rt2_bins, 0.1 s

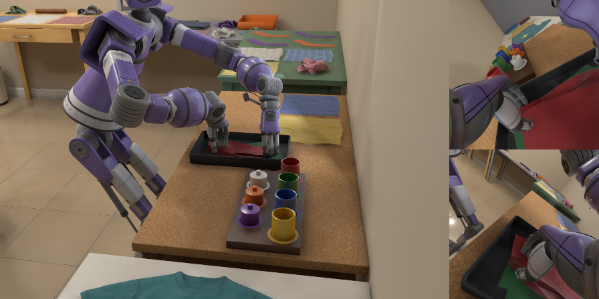R 366 -144 834, 0 0 -100, 2 100 0, 33, tips 14 23 124, 21 71 125, 4 70 125, -13 71 122. L 544 -155 835, 0 0 -100, -16 99 0, 33, tips 15 -23 124, 21 -70 125, 4 -71 126, -13 -71 121. Base. Camera 664 -1586 1541, -16 88 -44, 99 17 -2

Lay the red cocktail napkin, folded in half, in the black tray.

0 129 127 131 128 128 128 167 128 128 128 128 128 128 128 128 128 128 128 128 128 128 131 128 128 128 167 128 128 128 128 128 128 128 128 128 128 128 128 128 128 128
